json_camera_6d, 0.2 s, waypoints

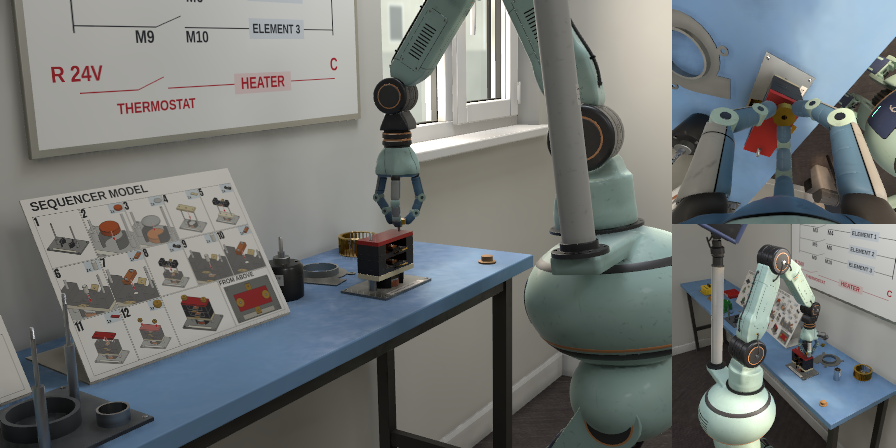R 129 -12 1668, 4 98 19, 76 10 -65, 22, tips 0 -18 146, 16 10 146, -17 10 146. Base. Camera 445, -4 -98 -19
{"arm": {"position": [0.129, -0.012, 1.668], "rotation": [0.654, -0.167, 0.738, 0.756, 0.097, -0.648], "gripper": 0.022, "thumb": [0.000, -0.018, 0.146], "index": [0.016, 0.010, 0.146], "middle": [-0.017, 0.010, 0.146]}, "base": [0.000, 0.000, 0.000]}

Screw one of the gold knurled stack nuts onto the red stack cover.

{"arm": {"position": [0.130, -0.006, 1.669], "rotation": [0.654, -0.168, 0.738, 0.756, 0.096, -0.648], "gripper": 0.007, "thumb": [0.000, -0.012, 0.143], "index": [0.006, 0.004, 0.141], "middle": [-0.006, 0.004, 0.141]}, "base": [0.000, 0.000, 0.000]}
